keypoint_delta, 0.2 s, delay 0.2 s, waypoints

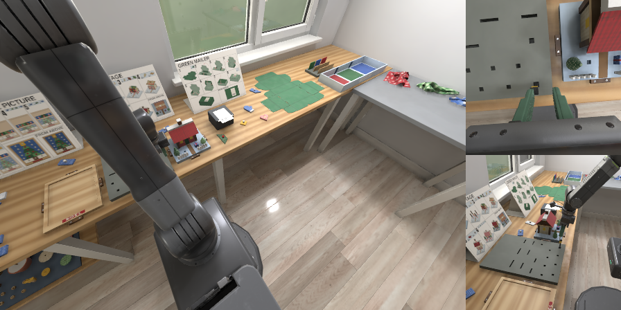R -325 595 448, -7 99 13, 84 -1 55, 30. Base. Camera 706, 0 80 60, 100 0 0

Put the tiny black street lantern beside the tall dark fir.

R487508487499500499499501499 B500500499
